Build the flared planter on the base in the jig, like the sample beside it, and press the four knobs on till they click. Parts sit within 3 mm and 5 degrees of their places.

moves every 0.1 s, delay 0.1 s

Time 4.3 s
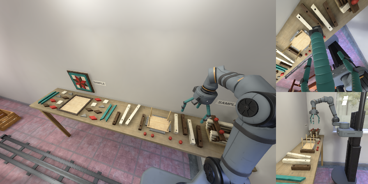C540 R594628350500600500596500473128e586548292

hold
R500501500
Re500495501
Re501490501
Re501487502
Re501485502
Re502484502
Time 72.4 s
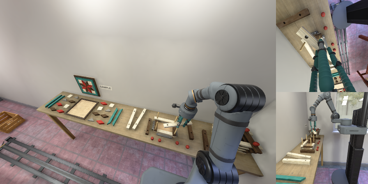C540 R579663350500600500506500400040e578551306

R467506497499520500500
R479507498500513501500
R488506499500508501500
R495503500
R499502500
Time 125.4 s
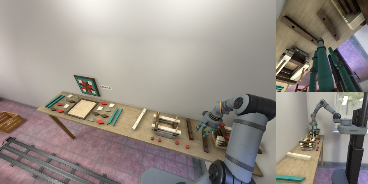C540 R633685346499600499594500465051e613570311

R535529487501501499507
R527528490
R518525494
R509518497
R503512499
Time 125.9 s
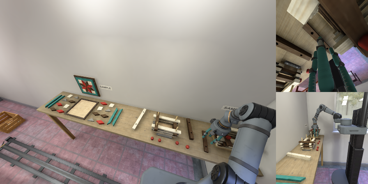C540 R649700340499600500593501464058e626582311

hold
R500501500
hold
R500500500
R500501500500501500500
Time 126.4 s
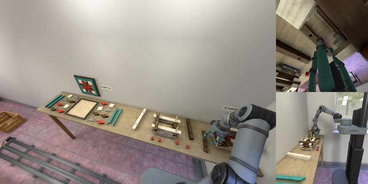C540 R651703340500600500593500464058e627584311

R500505502500502500500
R501511504500502500500
R501516504500502500500
R500518502
R500515500
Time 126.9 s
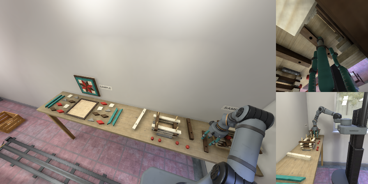C540 R651708341500600500592500461058e628588313

R500510500500500499460
R500505500500500499460
R499503500500500500460
R500502500500500500460
R501501500500500500460
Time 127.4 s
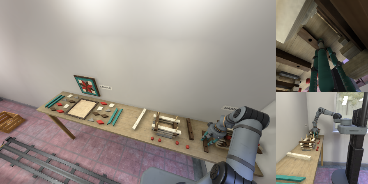C540 R651713341500600500592500461042e629591315

R501500500500500500490
R500500500500500500490
R500500500500500500490
hold
hold
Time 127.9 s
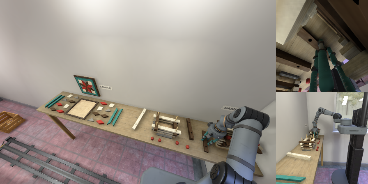C540 R651713341500600500592500461040e629591315

hold
R500493500
R498484501
R489473504500499500500
R479466508500498500500
R470465512499498500500
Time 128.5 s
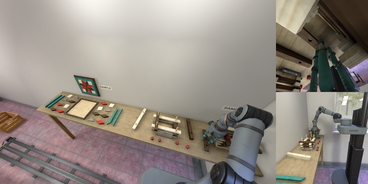C540 R649706342500600500592500461040e626586314

R464469515499498501500
R461472516499498501500e472479502
R460474516500497500500
R460474515500497500500
R459475516500498501500
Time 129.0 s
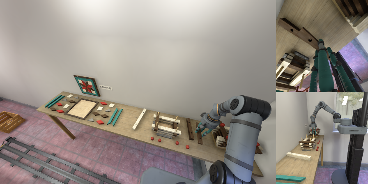C540 R630689350501600500594499466040e611572314

R459476517499497501500
R459476517499497501500
R460476516500498501500
R462476515500498500500
R467479513500498500500
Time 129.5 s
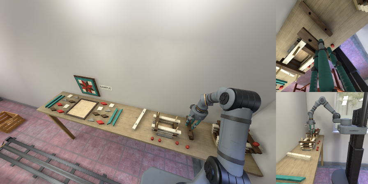C540 R607675358500600500595500470040e596563316

R474483510500498500500
R483489507
R491493504500499501500
R496498502
hold
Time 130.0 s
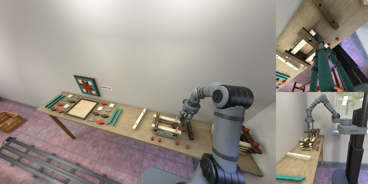C540 R595667363501600500596500473040e588560316

R500502500
hold
hold
hold
R492501502
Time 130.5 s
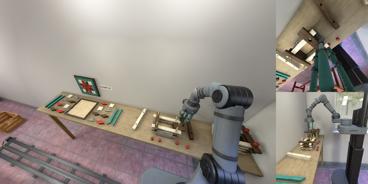C540 R594668363500600500596500473040e587560316

R485503504
R483508505
R486511505
R492510503
R498507501
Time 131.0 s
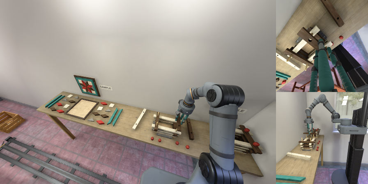C540 R588671365500600500596500473040e584561319

R500506499
R500508500
R500515500
R500523500
R500528500
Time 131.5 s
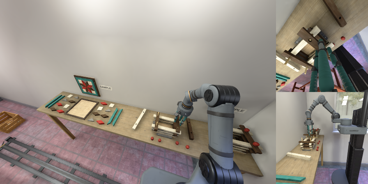C540 R587678365500600500596500473040e584564322

R500528500
R500521500
R500513499
R500506499
hold
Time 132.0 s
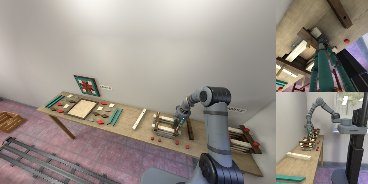C540 R587689365500600500596500473040e585570328

hold
R500503500500500500511
hold
hold
R500500500
hold
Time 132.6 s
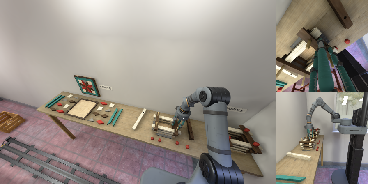C540 R587689365500600500596500473052e585570328

hold
R500496500
R500488500
R500477500500500500506
R499465500
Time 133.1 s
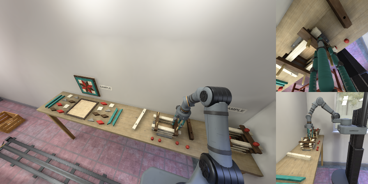C540 R587687365500600500596500473051e585569327

R494460503500501500500
R484464507
R473472511499502500500
R462480515499503500500
R455488518499503499500e474503509
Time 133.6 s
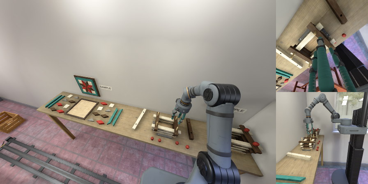C540 R581668368500600500596500471057e579560320

R453494519500503500500
R453498519500504500500
R454502518500504500500
R453506518500503500500
R454508519501503500500
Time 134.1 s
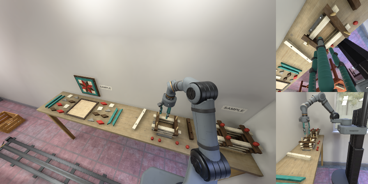C540 R556665377500600499594499465057e564563327

R455510518501504500500
R455513517500504501500
R456516518501503501500
R457519518501503500500
R459522516501503500500
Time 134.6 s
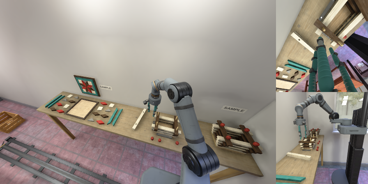C540 R531671387500600499591499459057e548572338

R461526515501503500500
R465531514501502501494
R469536512501502501500
R477536510
R486533507501501500505
